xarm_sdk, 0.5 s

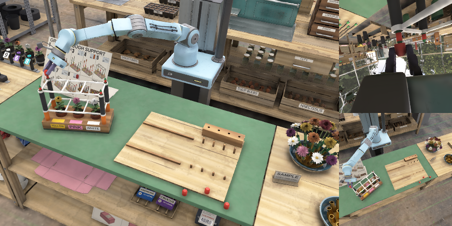R 734 -480 266, 70 -29 -65, 39 92 1, 21. Base. Camera 1703 525 1064, -73 -27 -63, -39 92 5
arm.set_servo_cartesian([733.8, -480.2, 266.1, 179.3, 49.3, 156.8])
arm.set_gripper_position(244)
base.move(0.0, 0.0, 0.0)

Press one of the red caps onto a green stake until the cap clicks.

arm.set_servo_cartesian([735.6, -480.7, 246.5, 179.3, 49.4, 156.8])
arm.set_gripper_position(0)
base.move(0.0, -0.2, 0.0)
